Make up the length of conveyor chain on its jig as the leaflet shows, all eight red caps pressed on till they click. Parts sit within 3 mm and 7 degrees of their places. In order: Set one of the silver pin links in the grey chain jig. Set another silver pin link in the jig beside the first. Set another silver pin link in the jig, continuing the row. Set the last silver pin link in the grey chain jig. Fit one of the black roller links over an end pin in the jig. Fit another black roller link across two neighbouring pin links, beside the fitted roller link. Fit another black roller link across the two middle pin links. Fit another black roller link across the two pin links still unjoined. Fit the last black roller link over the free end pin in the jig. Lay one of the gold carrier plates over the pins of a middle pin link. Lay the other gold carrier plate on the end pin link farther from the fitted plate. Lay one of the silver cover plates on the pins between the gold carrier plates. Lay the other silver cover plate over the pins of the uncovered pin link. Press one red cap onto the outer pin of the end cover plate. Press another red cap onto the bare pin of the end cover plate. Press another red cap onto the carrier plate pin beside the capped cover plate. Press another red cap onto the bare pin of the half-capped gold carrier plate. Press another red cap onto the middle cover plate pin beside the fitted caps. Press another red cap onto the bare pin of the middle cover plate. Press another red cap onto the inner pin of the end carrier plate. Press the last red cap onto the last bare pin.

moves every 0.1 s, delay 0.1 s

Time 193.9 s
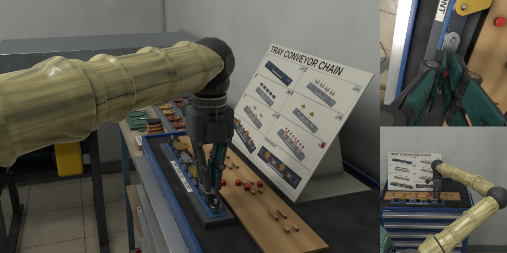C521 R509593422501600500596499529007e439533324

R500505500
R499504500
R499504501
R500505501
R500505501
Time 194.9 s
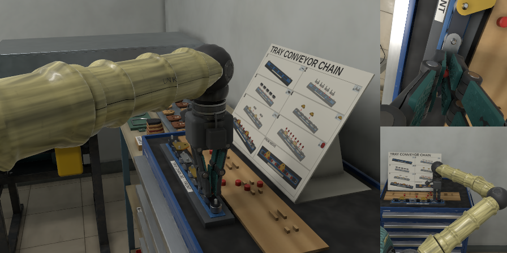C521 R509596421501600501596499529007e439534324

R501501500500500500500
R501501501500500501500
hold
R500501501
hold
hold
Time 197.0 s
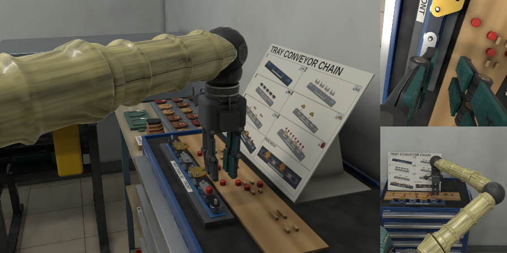C521 R517589427500600500596500529026e442530331

R536500526e523499535
R535503525e522500535
R531509522e520504531
R525516518e517508525
R517517512
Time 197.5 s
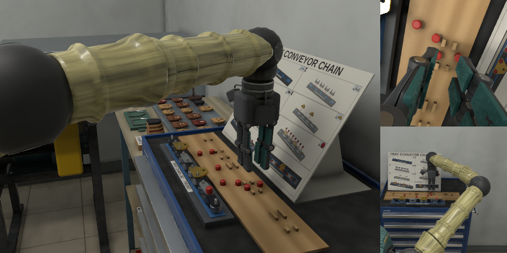C521 R535592440500600500596500529026e454530349

R509514507
R503507503
hold
hold
R500504500500500500497
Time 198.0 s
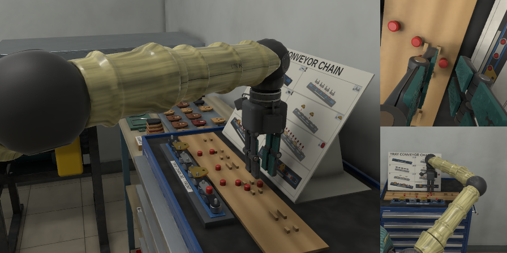C521 R539597442500600500596499529026e458533354

R500509500
R500513500
R499514500
R499511500
R500506500
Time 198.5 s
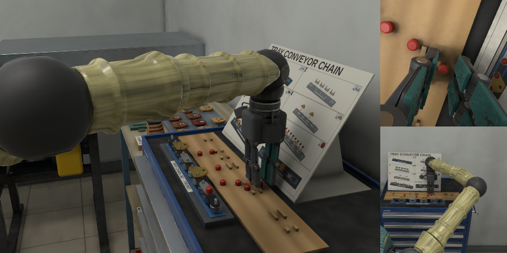C521 R538603442500600500596500529023e458534354

hold
R500501501500501500477
Re501505498
hold
hold
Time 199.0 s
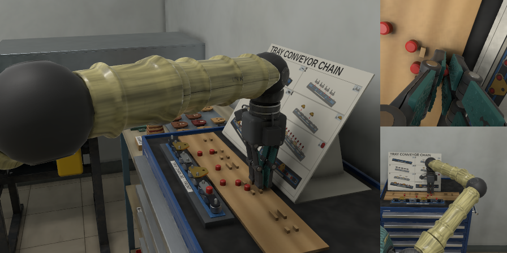C521 R539603442500600500596500528008e459536353

R499501500
hold
hold
R499495500
R496488499
R489477497
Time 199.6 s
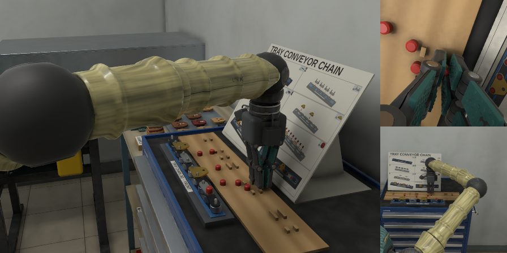C521 R539603442500600500596500528007e459536353

R481470494
R472472491e484488480
R464479488e481491474
R459489485e479495470
R457496485e479498469
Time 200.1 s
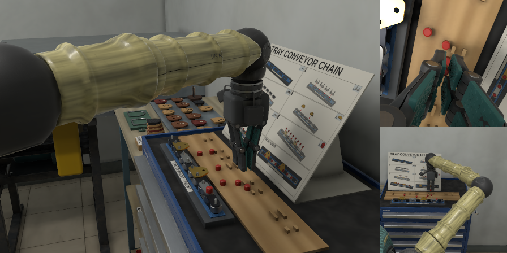C521 R526590438501600500596499528007e451529344

R461501487500499501500e482501473
R467503489e485502478
R478505492
R487506496
R495504499
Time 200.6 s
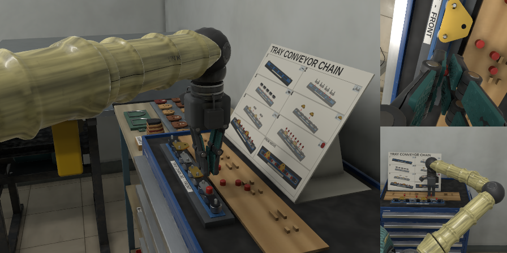C521 R508590431501600501596499529007e442529331

hold
hold
R499501500
R499503500
R500505501
